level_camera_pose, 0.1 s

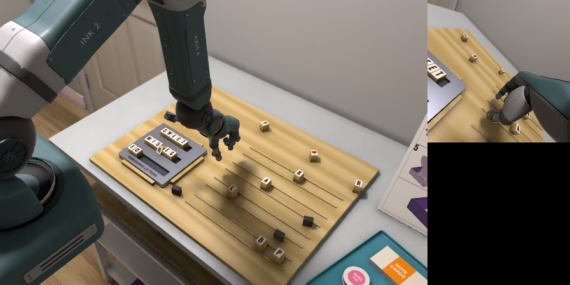R 19 743 777, 2 100 0, 64 -1 77, 18, tips 15 23 124, 15 70 126, 6 43 74. Base. Camera 1627, -1 68 74, 100 1 0
R505686444502600500564499577018t500500500i500500500m500500500 B500500500

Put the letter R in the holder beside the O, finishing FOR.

R521686440510599494562499579018i499501500
